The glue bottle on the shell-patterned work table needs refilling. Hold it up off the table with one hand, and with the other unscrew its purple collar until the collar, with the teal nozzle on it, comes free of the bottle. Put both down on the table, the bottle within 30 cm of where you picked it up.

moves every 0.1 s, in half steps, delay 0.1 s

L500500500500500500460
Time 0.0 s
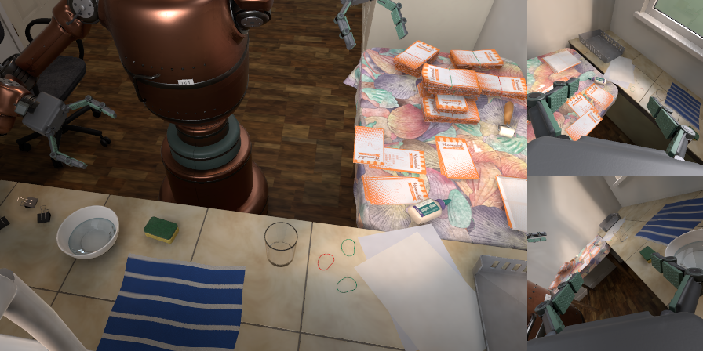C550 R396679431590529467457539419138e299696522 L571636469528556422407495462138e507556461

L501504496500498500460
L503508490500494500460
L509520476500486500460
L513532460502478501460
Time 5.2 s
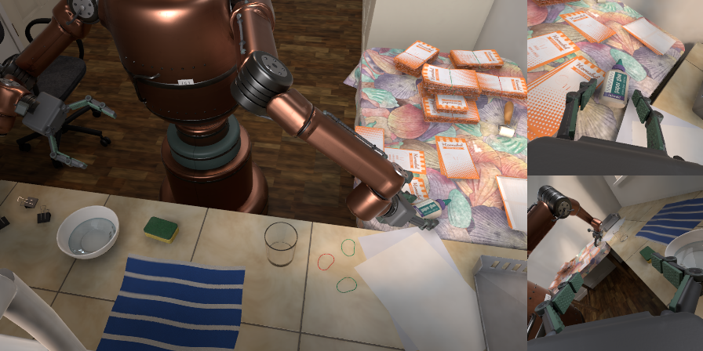C550 R396679431590529467457539419138e299696522 L606725406572561532541500409080e499628419

hold
hold
hold
hold
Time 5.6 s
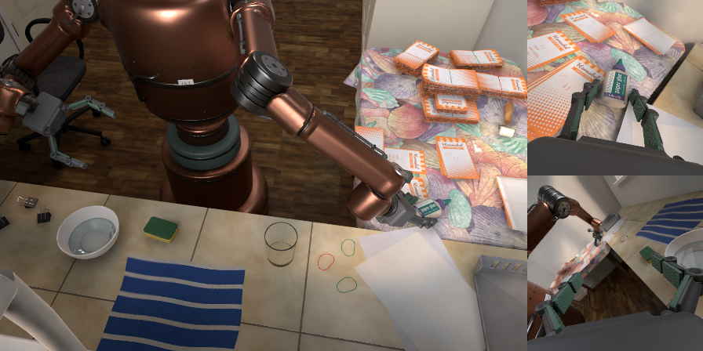C550 R396679431590529467457539419138e299696522 L606725406572561532541500409064e499628419

hold
hold
hold
R502500499500500500460 L498488499498504499500
R507500496502500501460 L493474496496508501500
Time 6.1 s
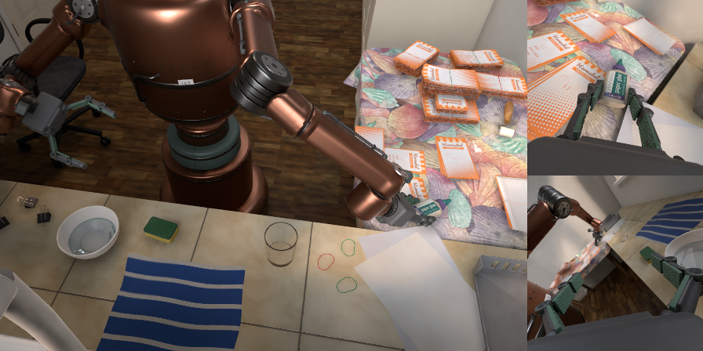C550 R396679431590529467457539419138e299696522 L606725406572561532541500409055e499628419

R515498490504502499460 L484446491494516500500
R521498483504504499460 L475426487491524502500
R532498476506506500460 L459414482487534501500
R540498470508506500460 L446416477485538502500
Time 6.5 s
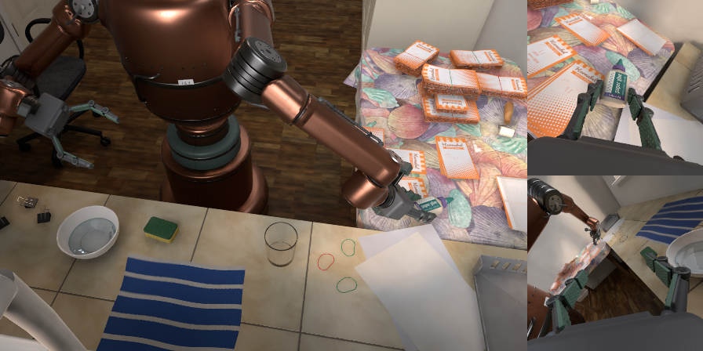C550 R399679428590529466456541420113e300695518 L603716404575563521530496405055e493613421

R550496462513506499460 L439434475485542502500
R554498455513508499460 L439456473485542502500
R559498452515508500466 L437474472485542502500
R561498453515508500500 L434482469485542502500
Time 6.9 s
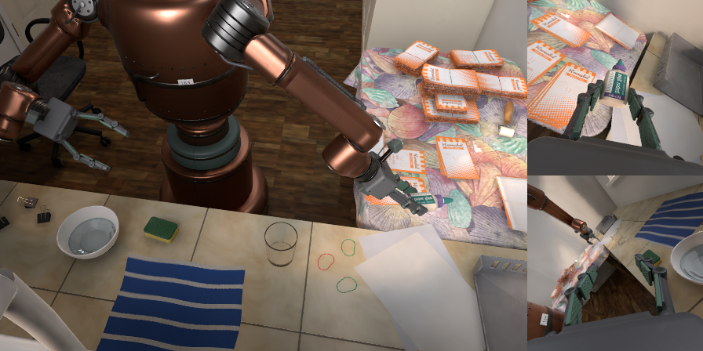C550 R407679422589531465454547424081e301694509 L593705400576565498507488401055e487599426

R561496453515508500500 L428484467485542502500
R561498453515510500500 L426486469485542502500e474468520
R562496451515510500500 L426486469484542504500e472474517
R561498453515510500500 L428486469484542504500e480484513
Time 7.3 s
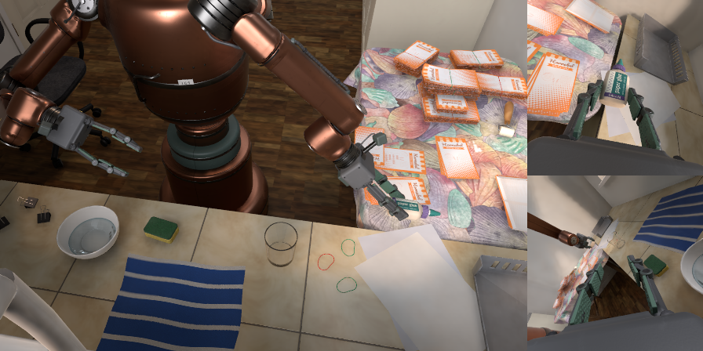C550 R418679413587534464451554431056e306691495 L581702395571564471481478404055e481591430

R561498453512508501500 L426486467482542503500e483490510
R561498453512508501500 L426486467483542501500
R561496453515508500500 L426486469483542501500
R562496451515510500500 L428486469485542502500
